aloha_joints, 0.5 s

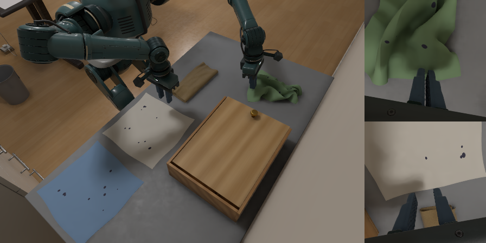R joints 129 40 -130 115 -67 68 150, 407 -183 86, -1 1 -100, -100 2 1, 28. L joints 97 15 -109 60 -83 72 54, 620 104 30, 18 1 -98, 16 -99 2, 4. Torso joints 257. Base. Camera 851 -591 739, -40 44 -80, 79 61 -6
[1.701, 0.255, -1.894, 1.048, -1.446, 1.265, 0.940, 0.04, 2.252, 0.706, -2.268, 2.000, -1.165, 1.189, 2.623, 0.26, 0.257, 0.000, 0.000, 0.000]

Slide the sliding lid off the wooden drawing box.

[1.678, 0.253, -1.902, 1.048, -1.459, 1.241, 0.947, 0.06, 2.251, 0.706, -2.267, 1.999, -1.164, 1.189, 2.623, 0.26, 0.257, 0.000, 0.000, 0.000]
